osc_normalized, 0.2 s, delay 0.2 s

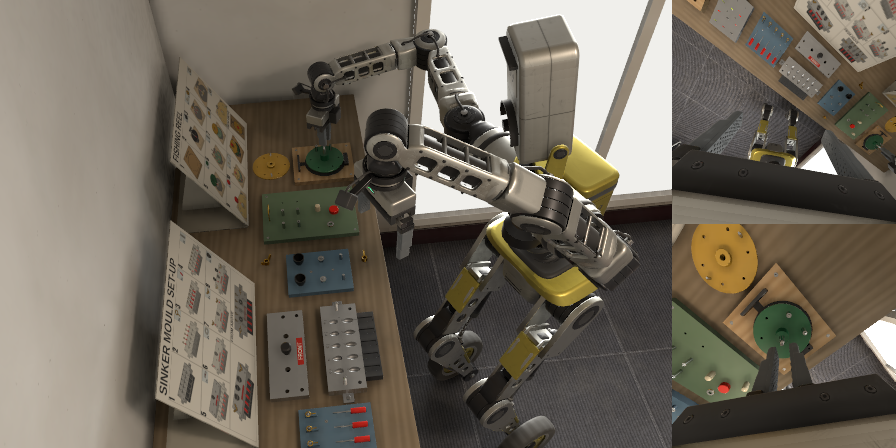R 224 -586 922, 0 0 -100, -81 -58 0, 17. L 446 41 1303, 0 0 -100, 0 -100 0, 110. Base. Camera 861 649 2166, -31 -58 -76, -86 50 -3

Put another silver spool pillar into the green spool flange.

[0.216, 0.181, -0.025, 0.000, 0.000, 0.000, 0.70, 0.000, 0.000, 0.000, 0.000, 0.000, 0.000, -1.00, 0.000, 0.000, 0.000]
